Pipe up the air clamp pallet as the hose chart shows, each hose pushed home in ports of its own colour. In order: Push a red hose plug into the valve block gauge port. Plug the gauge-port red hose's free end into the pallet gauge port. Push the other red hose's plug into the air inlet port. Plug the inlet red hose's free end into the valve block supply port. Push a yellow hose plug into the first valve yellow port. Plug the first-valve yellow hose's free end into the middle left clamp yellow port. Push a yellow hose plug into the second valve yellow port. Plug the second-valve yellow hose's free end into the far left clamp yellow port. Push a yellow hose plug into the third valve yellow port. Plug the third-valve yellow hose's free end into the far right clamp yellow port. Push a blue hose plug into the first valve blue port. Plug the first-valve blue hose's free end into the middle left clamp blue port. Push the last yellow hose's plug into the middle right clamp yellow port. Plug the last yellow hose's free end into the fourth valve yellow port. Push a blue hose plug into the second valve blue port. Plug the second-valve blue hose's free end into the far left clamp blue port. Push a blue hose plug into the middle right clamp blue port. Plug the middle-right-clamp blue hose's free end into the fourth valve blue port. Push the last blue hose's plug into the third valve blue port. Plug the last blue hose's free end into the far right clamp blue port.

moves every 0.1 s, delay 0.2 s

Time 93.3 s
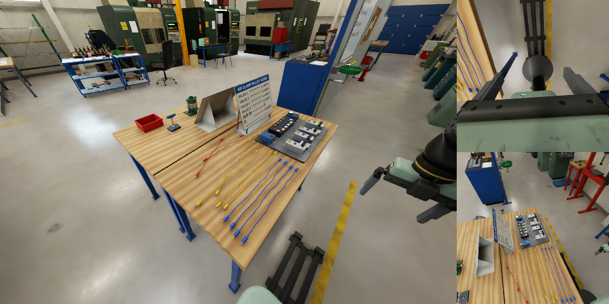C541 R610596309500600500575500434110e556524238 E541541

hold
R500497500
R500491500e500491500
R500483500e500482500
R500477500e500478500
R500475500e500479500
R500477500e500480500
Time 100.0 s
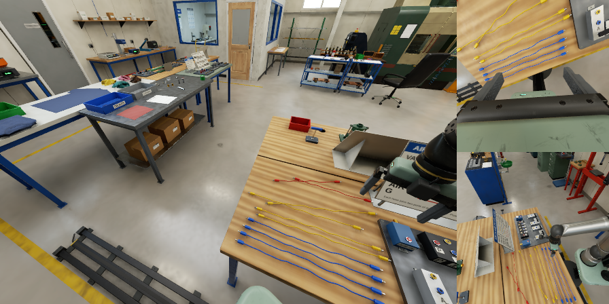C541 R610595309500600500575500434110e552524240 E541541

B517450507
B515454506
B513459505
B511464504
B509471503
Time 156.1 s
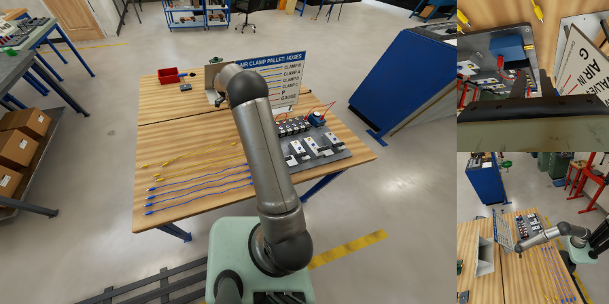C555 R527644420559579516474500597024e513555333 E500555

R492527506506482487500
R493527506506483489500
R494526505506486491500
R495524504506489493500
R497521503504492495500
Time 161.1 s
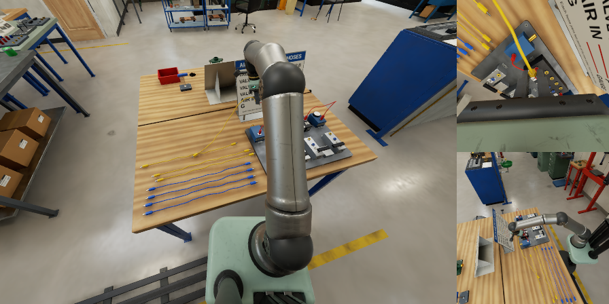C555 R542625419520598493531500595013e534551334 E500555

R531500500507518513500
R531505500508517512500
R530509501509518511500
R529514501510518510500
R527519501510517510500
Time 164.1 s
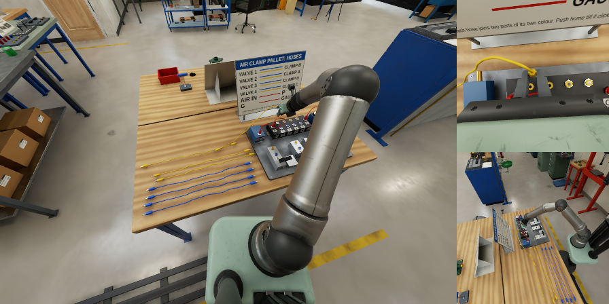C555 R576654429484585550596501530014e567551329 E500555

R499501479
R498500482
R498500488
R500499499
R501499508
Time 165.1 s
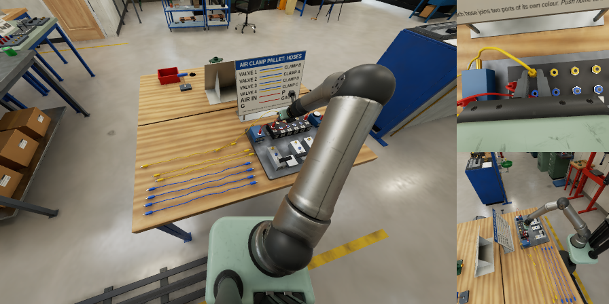C555 R576657421484585550596501530014e569548325 E500555

hold
R500501500
R500503500
R500505500
R500506500
R500506500
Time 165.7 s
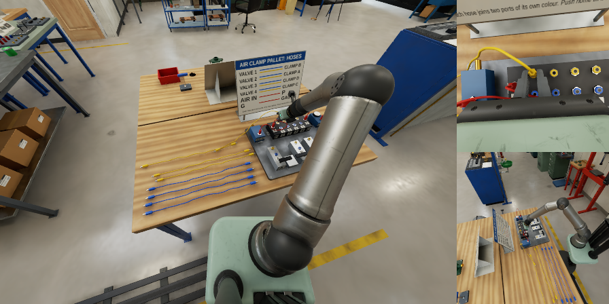C555 R576658421484585550596501530014e570549325 E500555

R500506500
R500506500
R500507500
R500509500
R500510500
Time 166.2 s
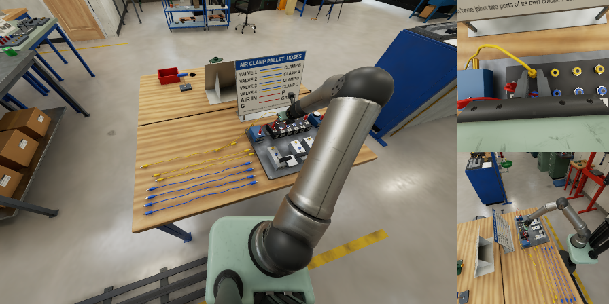C555 R576660422484585551595501530014e571550326 E500555

R500511500
R500512500
R500514500
R500516501
R500501501500500500500
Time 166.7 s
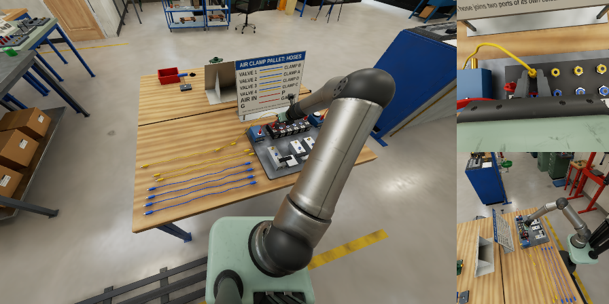C555 R576662422484584551596500530014e573551326 E500555

R500501501499500500500
hold
hold
hold
hold
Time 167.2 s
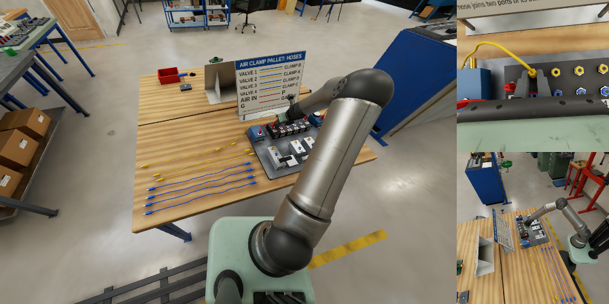C555 R576662422484584551595501530014e573551326 E500555

R500501500500500500511
hold
hold
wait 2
R501495498
R501489495
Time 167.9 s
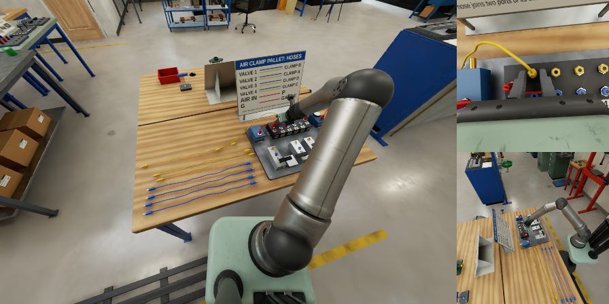C555 R576662421484584551595501530024e573551326 E500555

R502483492499501499500
R502479491498502499500
R501472491495504499500
R501467490492506498500
R494465491489509498500
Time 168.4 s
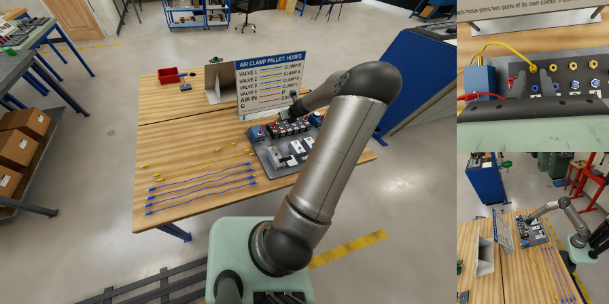C555 R577654418486586549596500528025e569546322 E500555

R489465491487512498500
R483466490484513497500
R477469488483514498500
R471475486482515499500
R466481485482515500500
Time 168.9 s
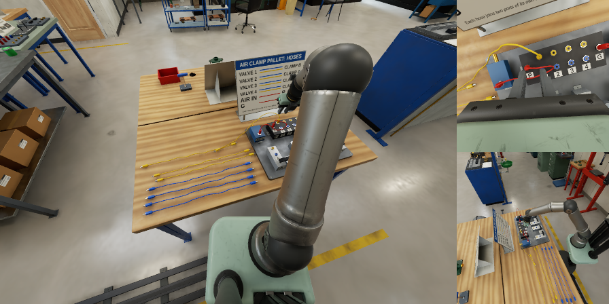C555 R571635412497596529600501508025e548538319 E500555

R461489484482515501500
R459496483482514502500
R458504483482514503500
R459511484483515504500
R459517485483515505500
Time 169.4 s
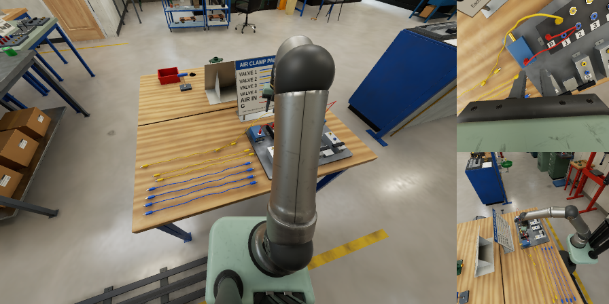C555 R551628403499600497598501480025e535539321 E500555

R461521485483514506500
R461523485484514507500
R461524485485514508500
R460524486485514509500
R460524487485514510500e494519516
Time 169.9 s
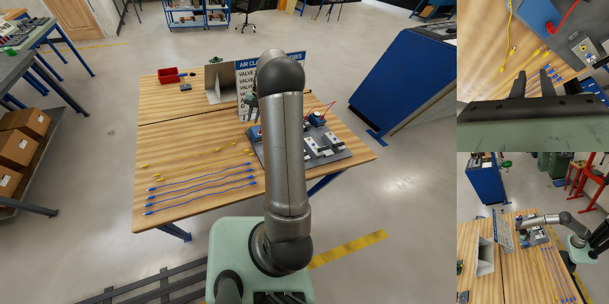C555 R529638395484594469589500453025e529547329 E500555

R460522487486515511500
R459522487487515511500
R460522488488514512500
R460521488489514513500
R462521489490514513500
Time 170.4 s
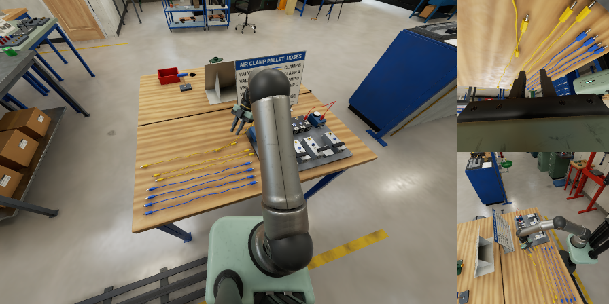C555 R507651387456577454573500431025e526557338 E500555

R464522491491513512500
R471521493493511510500
R478519494495509508500
R486516496497506506500
R493513499498503503500
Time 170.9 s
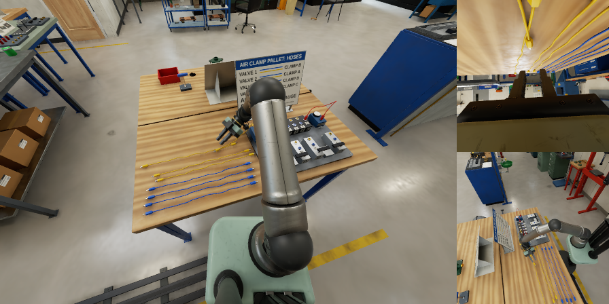C555 R488663382431557455555500416025e527565343 E500555

R497508499
hold
hold
R500500500
hold
R501504500500498500500
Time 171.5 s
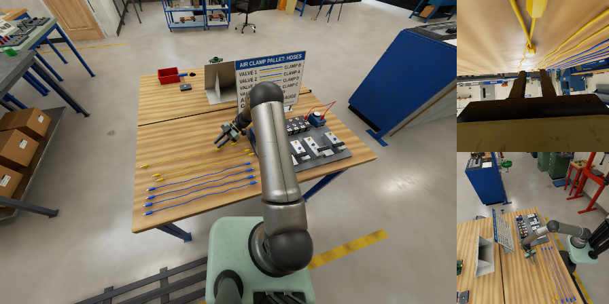C555 R485667381427553457551500414025e528569346 E500555

R501510499501497500500
R501514499501497500500
R501515499500497500500
R501514500e496512505
R500512500
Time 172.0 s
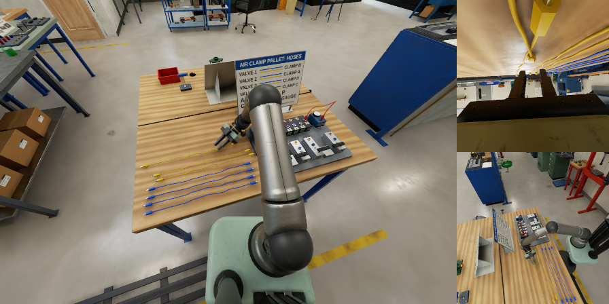C555 R485672381429553454555500416025e528572348 E500555

R500508500
R500505500
R500503500
hold
hold
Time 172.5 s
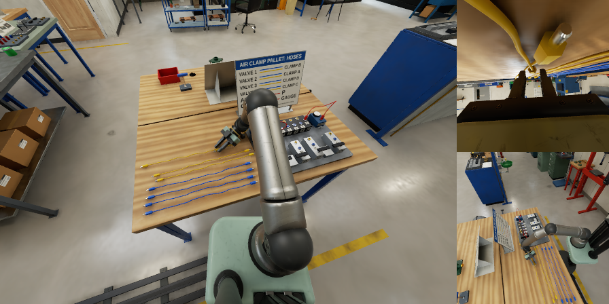C555 R485677381429553453555500417025e527577349 E500555

R500500500500500500476
hold
hold
hold
hold
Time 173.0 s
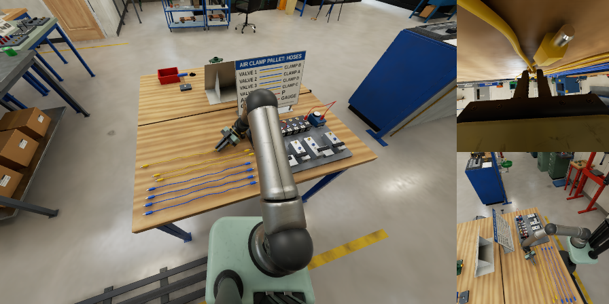C555 R485677381429553453555500417014e527577350 E500555

hold
R502493500
R505485500501498498500
R511478499503496496500
R518473498505494494500
R528468498507491491500
R535464498508488489500
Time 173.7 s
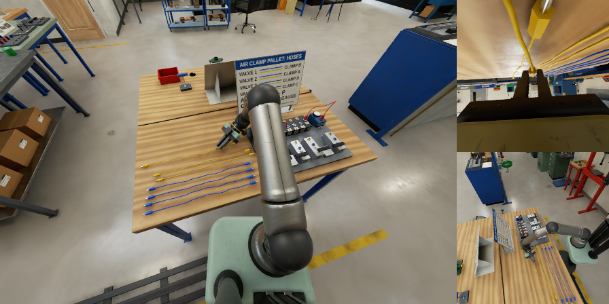C555 R489670380433557452559501419014e527572347 E500555

R539462499510486488500
R543461499512485487500
R544461499514485487500
R545461499514485488500
R545461500514485489500
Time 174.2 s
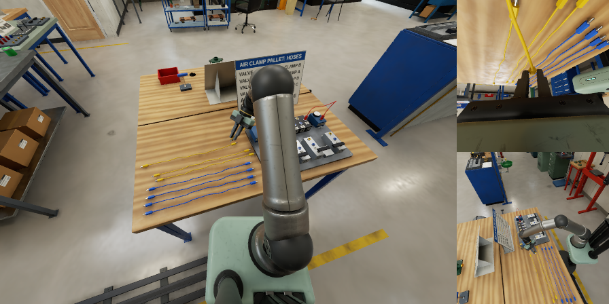C555 R510649380459578453576501435014e527553335 E500555

R545462501515485490500
R547465501516485491500e505474467
R549469501516485492500
R551476502516485492500
R554482502517485493500
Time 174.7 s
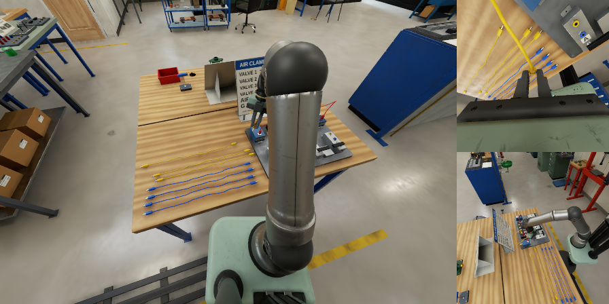C555 R535629380486595472591501459014e530537317 E500555

R556489502518485495500
R557495502518485496500
R556502502518486496500
R555507502518486497500
R551514502518485499500
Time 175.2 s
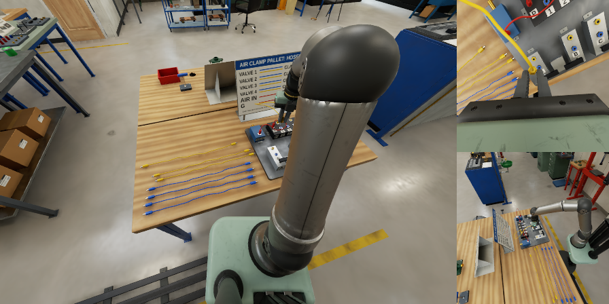C555 R565622381499600503599501487014e538528302 E500555

R545522503518485500500
R536531503518486501500
R528539503518486502500
R520542503516488503500
R512541502513490503500
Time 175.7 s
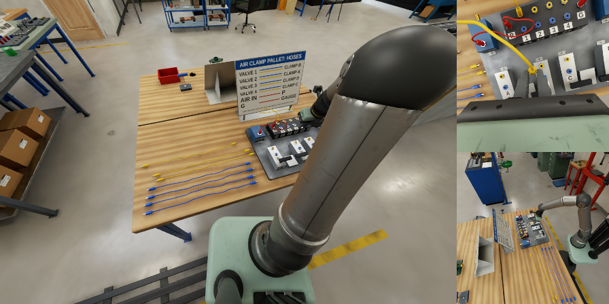C555 R589634383494593535599500515014e551527299 E500555

R504536501509493502500
R501530501506495502500
R499522501504497502500
R499515501e510507507
R499507500
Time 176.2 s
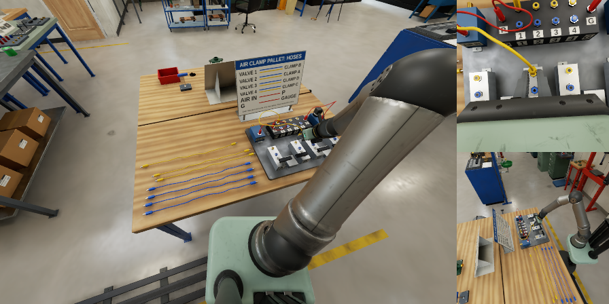C555 R594654383485585550596500529014e570534304 E500555

hold
hold
hold
hold
hold
R500501500
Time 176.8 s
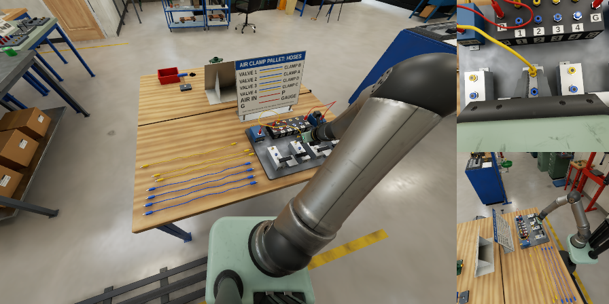C555 R594657383484585551595500530014e573536306 E500555

R500504500
R500506500
R500506500
R500505500
R500505500
R500507500
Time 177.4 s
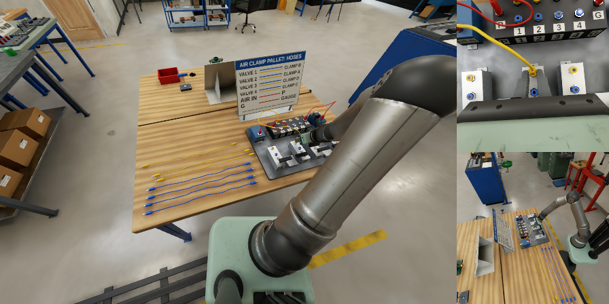C555 R594659383484585551595500530014e574537307 E500555

R500509500
R500512500
R499514500
R500501501499500500500
hold
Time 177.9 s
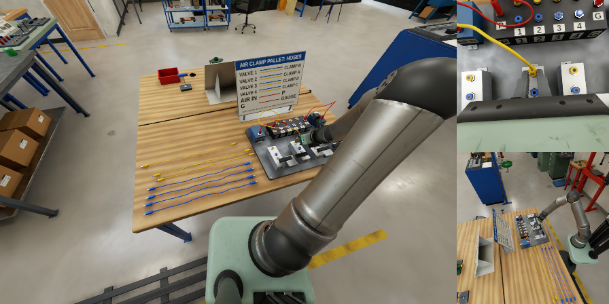C555 R594659384483583553595500530014e576538307 E500555

R499499501499500499500
hold
hold
hold
R500499499499500500500
R500499498
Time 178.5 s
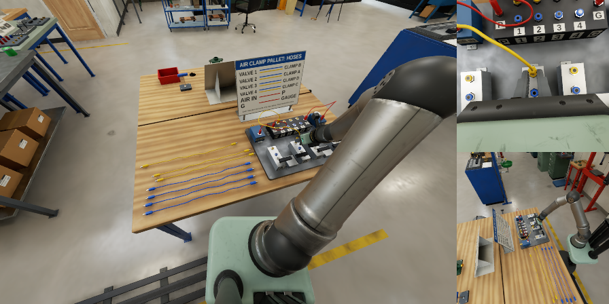C555 R594659384484584552595500530014e575537307 E500555

hold
R500502499
R500505500
R500506500
R500506500
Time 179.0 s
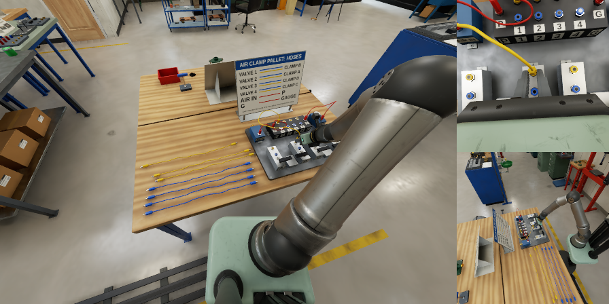C555 R594659383484585551595500530014e574537307 E500555

R500507500
R499509500
R499509500
R499510500
R500512500
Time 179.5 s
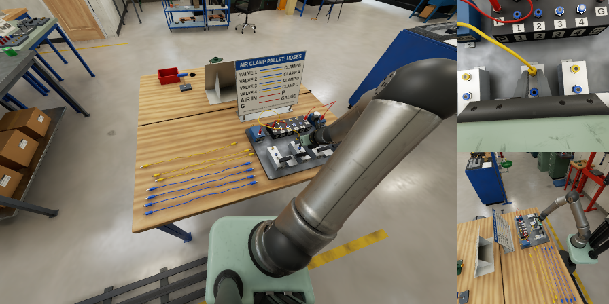C555 R594661383484584552595500530014e576539307 E500555

R500514500
R499512500
R500500500499500500500
hold
hold
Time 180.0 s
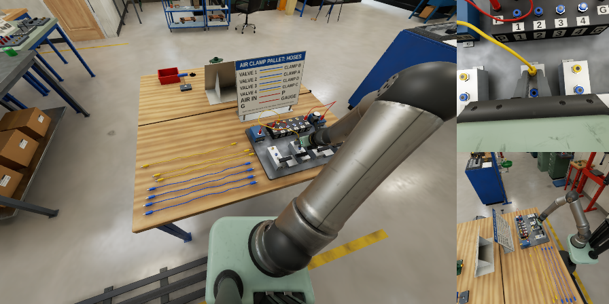C555 R594663384484583553595500530014e579540308 E500555

hold
hold
hold
R500501500499501500511
hold
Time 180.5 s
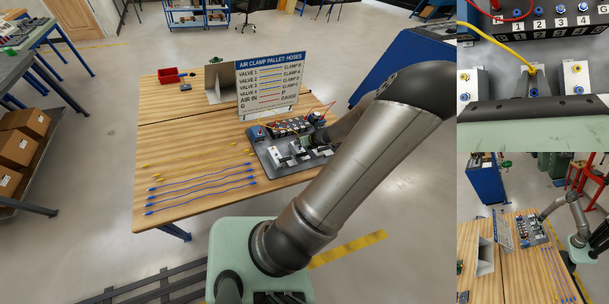C555 R594663383484584552595500530014e578539308 E500555

hold
hold
R500497498
R501491496
R502485493499499499500
R502480491498498499500
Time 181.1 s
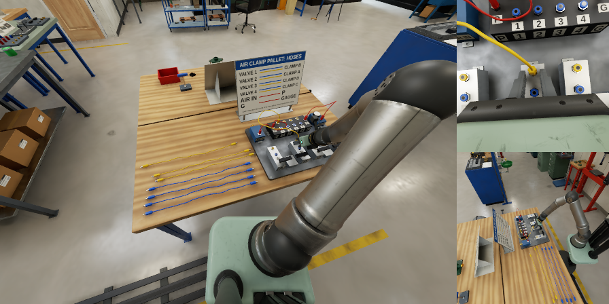C555 R594662383484584551596500529025e577539307 E500555

R501474492497496499500
R499469492495493498500
R495466493492490497500
R490465496489488496500
R485467498487485494500
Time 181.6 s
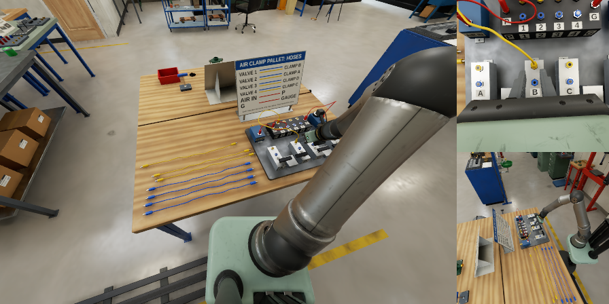C555 R595650378483587546594500535025e568532302 E500555

R480469500486483492500
R475473501486483491500
R469478503487483490500
R465485504488483490500
R462490505489483489500
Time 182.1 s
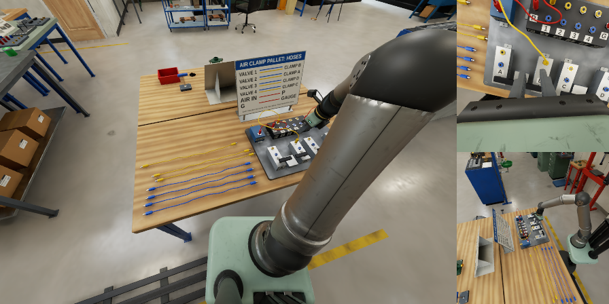C555 R585632377485597520580500560025e555528299 E500555

R461494505490483488500
R461498506490483488500
R461500507491483487500
R461501507492483487500
R461502506493483486500
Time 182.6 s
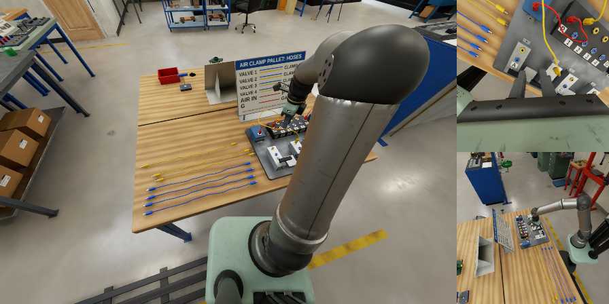C555 R565627380505600497556500583025e544528302 E500555

R463506507494483485500
R465511508495484485500
R467516508496484485500
R469521508497483485500
R471525508498483485500
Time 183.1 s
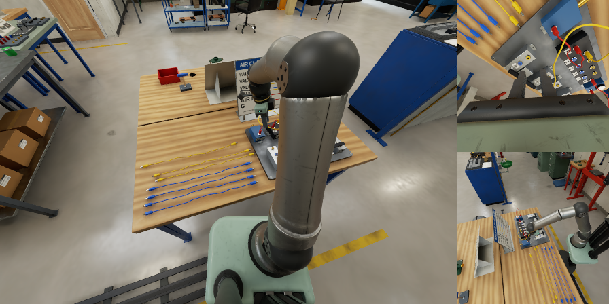C555 R544629383534594491527499596025e532532309 E500555

R472527508499483485500
R473529508500483484500e463520513
R474530508501483484500
R474530508502483485500
R475530509503484485500
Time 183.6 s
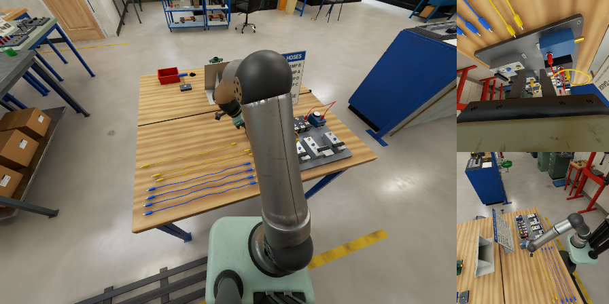C555 R528643388561579504495500600025e514541318 E500555

R476530508504484486500
R478528507504486488500
R483525506504489491500
R488522505503492494500
R493517502502495496500
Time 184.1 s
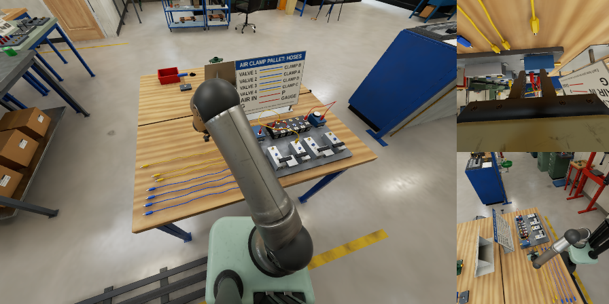C555 R515659392576559528465500594025e494556322 E500555

R497511501
R499505501
hold
hold
R500506499500502500500
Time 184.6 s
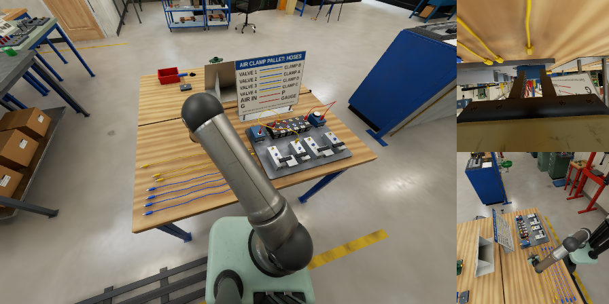C555 R511667394577553536458500591025e487563323 E500555

R500513498499504500500
R500517498499504500500
R500517498500503500500
R499516499
R499513500
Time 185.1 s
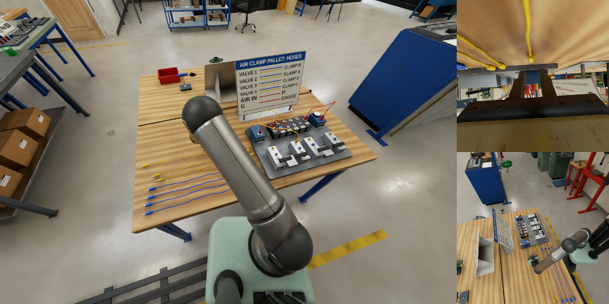C555 R511672393578553532462500592025e486567326 E500555

R499509500
R500505500
R500502500
hold
R500502500500500500476
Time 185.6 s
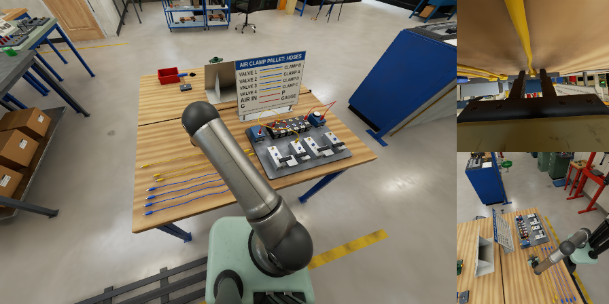C555 R511678393579553532463500593025e485572328 E500555

hold
hold
hold
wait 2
R502496500499501501500
R503489501499502502500
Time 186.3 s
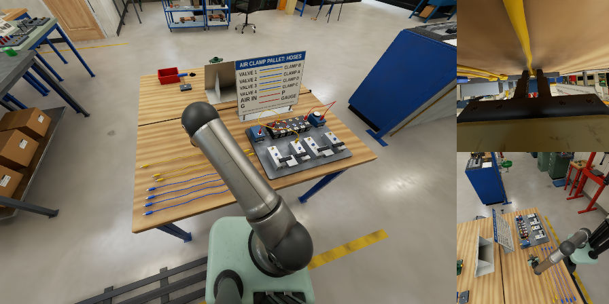C555 R511678393579553532463500593014e484572328 E500555

R507481502499504504500
R512477502498506506500
R518474504497510509500
R522472505497513512500
R524472507497515514500
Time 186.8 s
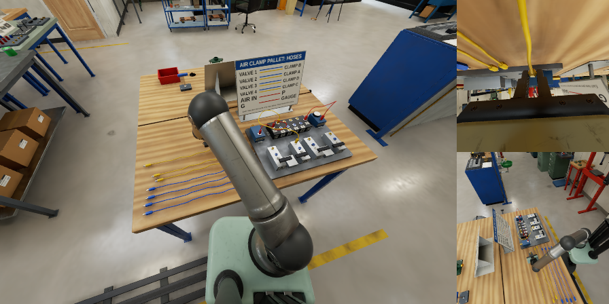C555 R515669394577559524470500595014e490565328 E500555

R526472507497516514500
R527471508498516515500
R526471508499516515500
R526471508501516515500
R525472509502516515500
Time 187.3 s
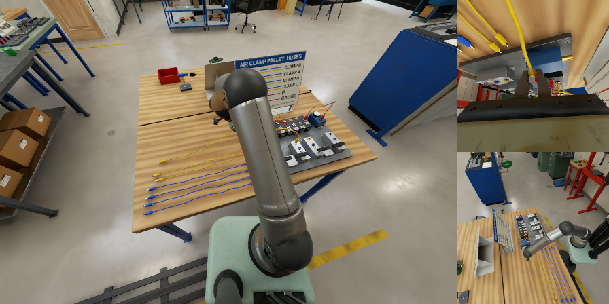C555 R529653398561579501499500600014e511552329 E500555

R526471509502516515500
R526471509503516515500
R525471510504517515500
R526471511505517515500
R528474512506516514500
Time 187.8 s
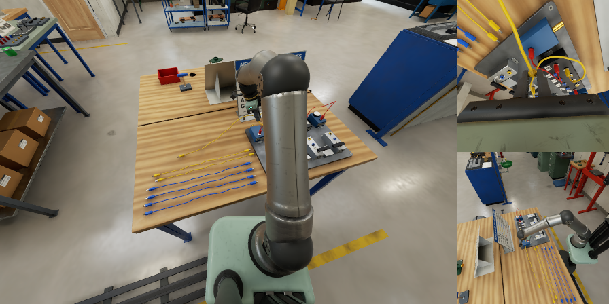C555 R543638402535593489529500596014e529545327 E500555

R529476513507516514500
R530480514508516513500
R532485515508516513500
R534493516509516512500
R536500516510516511500
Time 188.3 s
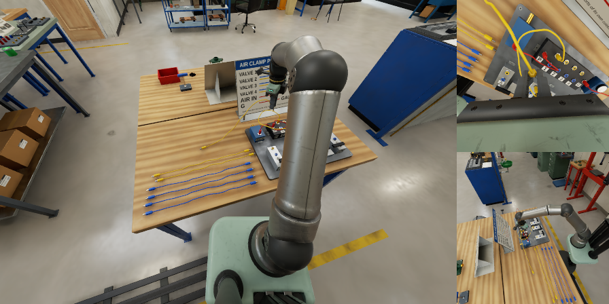C555 R558624410506600495557500582014e545543325 E500555

R535507516511516511500
R533514516512516510500
R529522515513516509500
R524527514513516509500
R520532511513516508500
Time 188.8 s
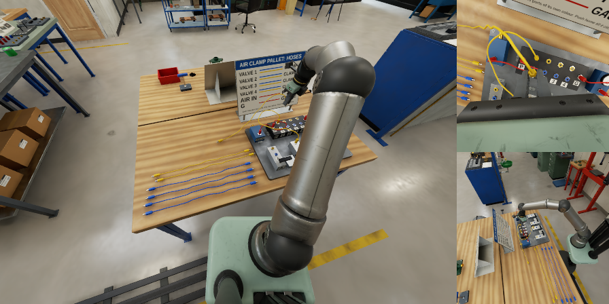C555 R577628419487598517580501560014e559545326 E500555

R515536509513515507500
R509536506512513505500
R505534504510512503500
R502530503508509502500
R501525501505505501500
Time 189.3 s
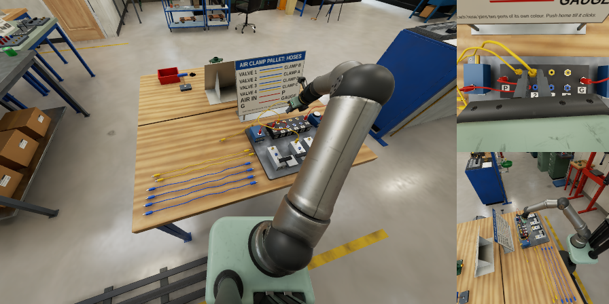C555 R586646424483589543593501536014e569548325 E500555

R501519500502502501500
R499513500
R500506500
hold
hold
